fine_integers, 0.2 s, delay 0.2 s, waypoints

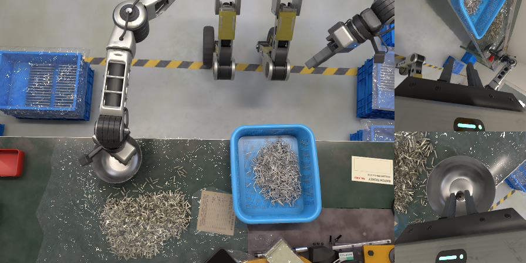R 609 -467 58, 19 -14 -97, -58 -82 0, 21. L 366 78 187, 36 -61 -71, 35 -61 71, 31. Camera 725 -230 1022, -20 0 -98, -1 100 0
60899,-46657,5789,29058,-9214,3385,2099,36572,7827,18700,22875,6143,2584,3099

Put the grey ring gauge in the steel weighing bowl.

60902,-46847,3105,29061,-9188,3419,0,36566,7850,18697,22875,6145,2584,3099
